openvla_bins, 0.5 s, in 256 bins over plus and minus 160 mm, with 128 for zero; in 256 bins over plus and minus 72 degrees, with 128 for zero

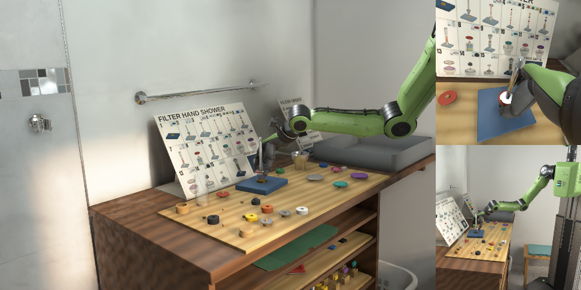R 144 81 1291, -30 95 8, -33 -18 93, 33, tips 15 13 124, 15 79 125, 7 44 73, -10 40 65. Base. Camera 427, -6 -98 -21

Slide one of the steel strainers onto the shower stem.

149 116 117 128 131 129 87 128 128 128 128 128 128 128 128 129 128 128 128 128 128 128
